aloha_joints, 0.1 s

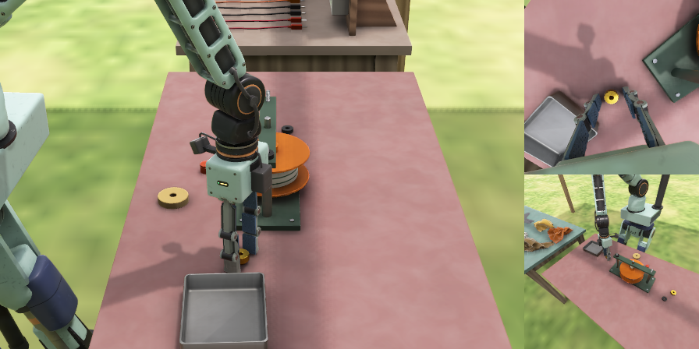R joints 22 45 28 120 -49 26 -114, 443 17 23, 1 0 -100, 37 93 0, 50. Torso joints 396. Base. Camera 570 -1074 805, -7 86 -50, 100 8 -1
[0.378, 0.781, 0.491, 2.092, -0.849, 0.460, -1.985, 0.36, 0.396, 0.000, 0.000, 0.000]

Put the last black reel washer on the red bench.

[0.388, 0.765, 0.503, 2.097, -0.830, 0.472, -1.983, 0.36, 0.396, 0.000, 0.000, 0.000]
